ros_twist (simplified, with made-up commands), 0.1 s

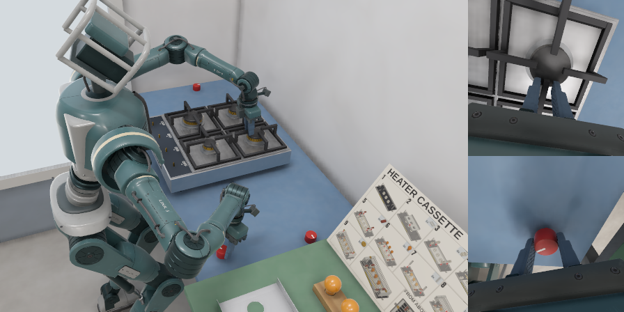R 277 -351 28, -20 -7 -98, 37 -93 0, 36. L 553 56 142, 11 0 -99, 0 -100 0, 19. Base. Camera -85 -1105 1066, 35 70 -62, 91 -41 6

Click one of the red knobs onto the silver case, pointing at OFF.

right_twist: {linear: {x: 0.036, y: 0.045, z: 0.094}, angular: {x: 0.01, y: -0.03, z: 1.02}}
right_gripper: {position: 0.026}
left_twist: {linear: {x: 0.000, y: 0.000, z: 0.000}, angular: {x: 0.00, y: 0.00, z: 0.00}}
left_gripper: {position: 0.025}
cmd_vel: {linear: {x: 0.000, y: 0.000}, angular: {z: 0.00}}
